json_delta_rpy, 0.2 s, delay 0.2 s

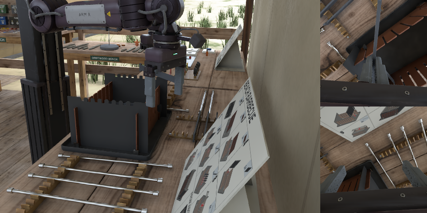R 597 -143 221, 0 0 -100, 0 -100 0, 110. L 391 105 210, 0 0 -100, -32 -95 0, 5. Base. Camera 1006 -745 457, -54 77 -34, 81 58 2

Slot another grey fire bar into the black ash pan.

{"left": {"position": {"x": -29.0, "y": -12.8, "z": -6.4}, "rotation": {"roll": 0.0, "pitch": 0.2, "yaw": 13.0}, "grip": 0.00}}
